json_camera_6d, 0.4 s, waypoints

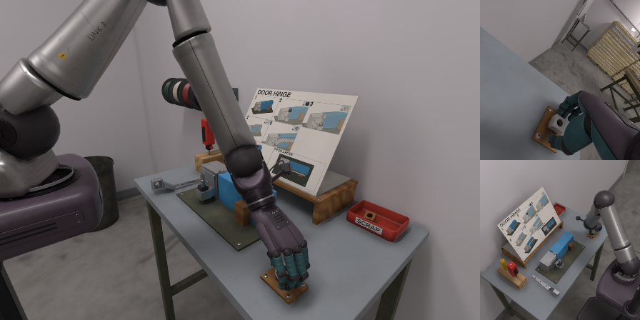R 91 220 487, 1 94 35, 61 28 -74, 39, tips 15 20 124, 21 73 126, 4 74 126, -13 74 122, -27 77 110. Base. Camera 416, -1 -94 -35
{"arm": {"position": [0.091, 0.220, 0.487], "rotation": [0.792, -0.222, 0.569, 0.611, 0.276, -0.742], "gripper": 0.039, "thumb": [0.015, 0.020, 0.124], "index": [0.021, 0.073, 0.126], "middle": [0.004, 0.074, 0.126], "ring": [-0.013, 0.074, 0.122], "little": [-0.027, 0.077, 0.110]}, "base": [0.000, 0.000, 0.000]}

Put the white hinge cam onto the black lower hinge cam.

{"arm": {"position": [0.091, 0.220, 0.487], "rotation": [0.792, -0.221, 0.569, 0.611, 0.276, -0.742], "gripper": 0.024, "thumb": [0.015, 0.027, 0.124], "index": [0.021, 0.067, 0.125], "middle": [0.004, 0.068, 0.125], "ring": [-0.013, 0.065, 0.122], "little": [-0.027, 0.067, 0.110]}, "base": [0.000, 0.000, 0.000]}
